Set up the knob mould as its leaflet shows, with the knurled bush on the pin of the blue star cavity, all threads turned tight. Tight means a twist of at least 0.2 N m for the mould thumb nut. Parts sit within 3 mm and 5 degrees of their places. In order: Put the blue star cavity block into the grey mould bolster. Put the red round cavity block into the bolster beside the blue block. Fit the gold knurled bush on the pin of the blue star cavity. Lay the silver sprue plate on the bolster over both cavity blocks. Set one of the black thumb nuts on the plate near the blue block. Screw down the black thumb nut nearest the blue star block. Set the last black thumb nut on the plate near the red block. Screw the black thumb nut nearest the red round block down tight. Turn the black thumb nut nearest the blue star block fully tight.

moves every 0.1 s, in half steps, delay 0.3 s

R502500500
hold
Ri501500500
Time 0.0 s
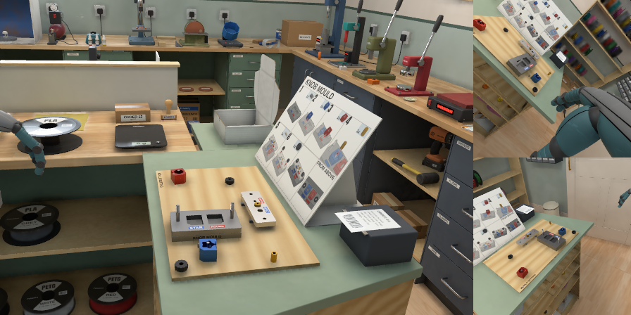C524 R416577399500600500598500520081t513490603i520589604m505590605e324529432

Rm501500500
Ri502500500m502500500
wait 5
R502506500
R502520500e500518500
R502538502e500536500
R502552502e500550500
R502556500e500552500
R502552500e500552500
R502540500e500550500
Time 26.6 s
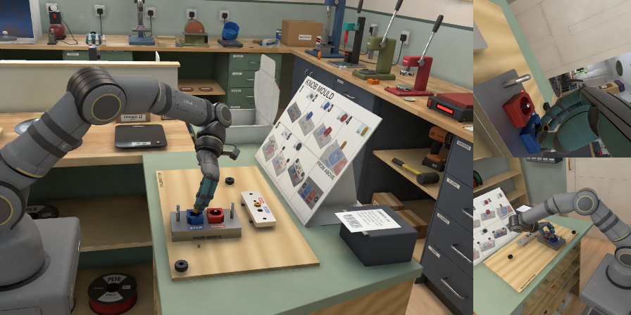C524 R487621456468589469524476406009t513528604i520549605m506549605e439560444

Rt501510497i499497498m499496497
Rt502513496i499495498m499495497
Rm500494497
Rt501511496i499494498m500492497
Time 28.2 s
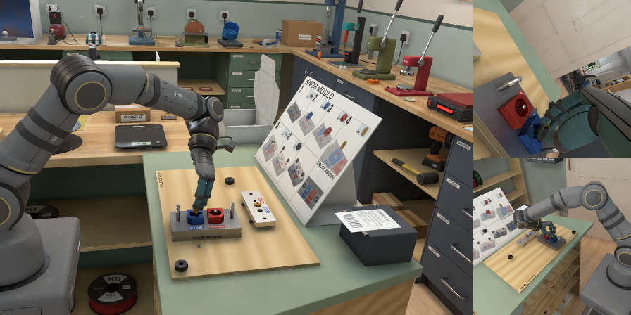C524 R486620455480596481521485403005t513530604i520547606m505548606e434554440

R493498493526500476500
R494500493522500479500
R495498495519500482500
R497498495513500485500
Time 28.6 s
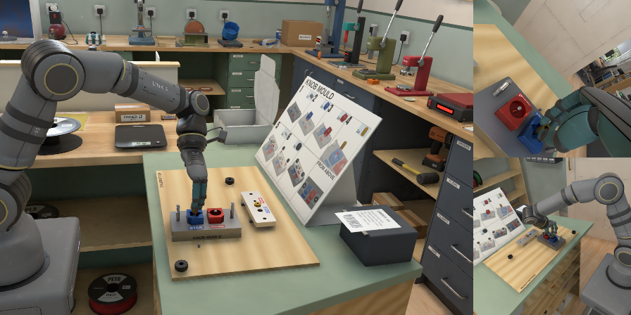C524 R485620454496600496520497402005t513530604i520547606m505548606e424547435

R497498496510500490500
hold
hold
R502500500
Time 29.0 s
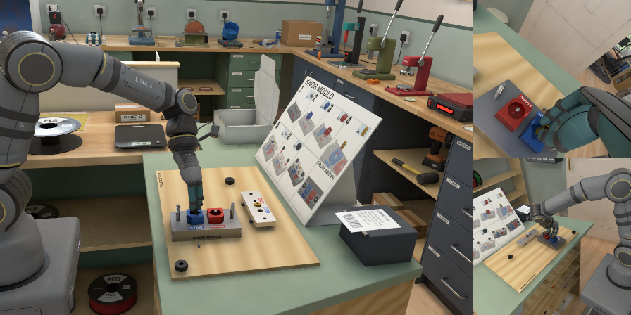C524 R484620454507600507520506402004t513530604i520547606m505548606e416543432

hold
hold
hold
R500502500498500498500
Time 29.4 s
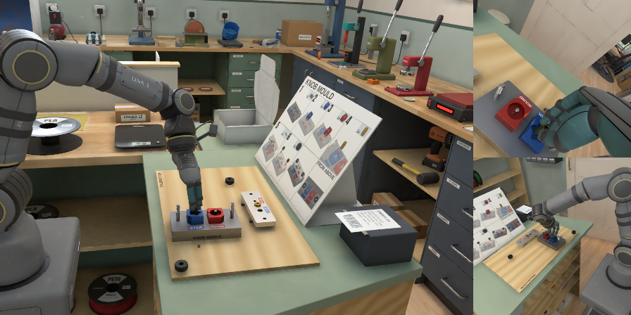C524 R484620454508599509520507402004t513530604i520547606m505548606e414543431

R500504500494500499500t501509497i499493497
R500508500494500499500
R500510502t500507498i499495498m500494497
R500512500t500503499i499499500m500498499
R502510500t500500499i499501501m500501500
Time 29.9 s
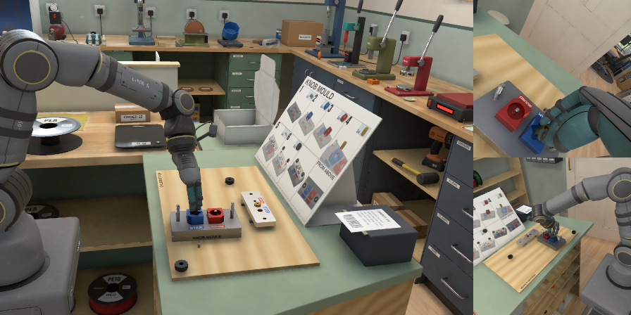C524 R484620454509599507520505402004t513530604i520547606m505547606e414543432

R502506500t500499500i500502500m500502500
Rt500499500i500502500m500502500
Rt500498500i500502499m500502499
Rt500495500i500507499m500507499
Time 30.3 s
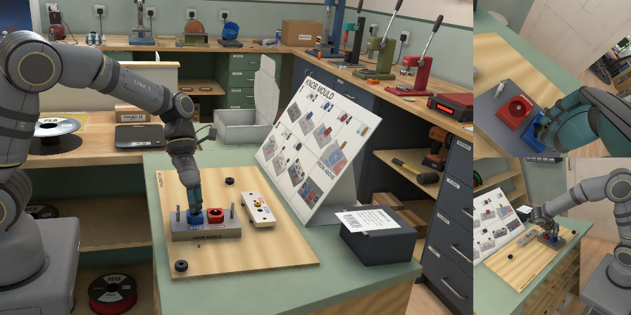C524 R484622454509599506520504402006t513529604i520548606m506548606e416543432

Rt500496500i500508499
Ri500506500
R502496498i500502500m500501500
R502478498i500499500
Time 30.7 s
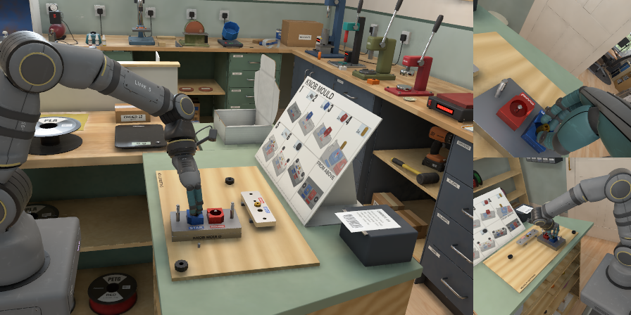C524 R484623454509599506520504402012t513527604i520551605m506552605e416543432

R504460501500496500500t500495500i500503500m500503500
R516450507498482500500t500490500i500508500m500509500
R530454516498462502500t500485500i500514500m500514500
R553468530496436503500t500483500i500516500m500516500
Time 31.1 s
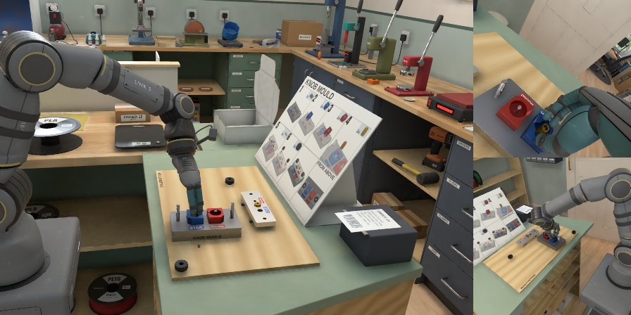C524 R484622454509599506520504402020t513524604i520556605m506556605e415543432

R572484540496412503500
R585496548495394503500t500493500
R591504553495386503500
R593516554492382502500
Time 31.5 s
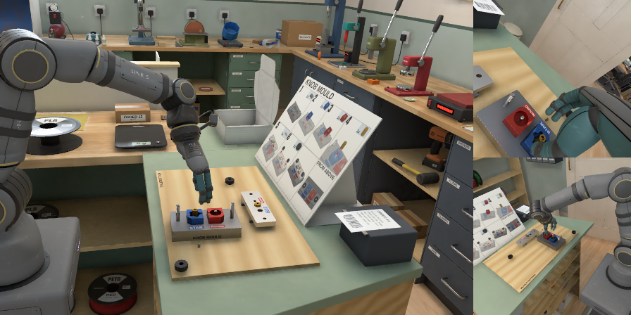C524 R487615456507600506534503406041t512513604i520566605m506567605e413543432

R593532554494384499500
R590548551493388497500e569530478
R581556547495398495500e578540472
R565548536497420495500
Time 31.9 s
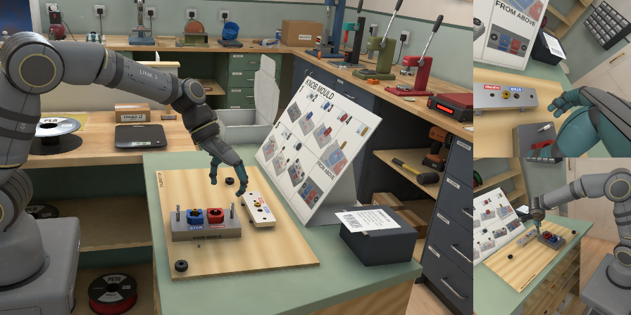C524 R501614464500600505582503443059t512504604i520575605m506575605e418544431

R544536526499444496500
R523518514502470498500
R509508506
hold
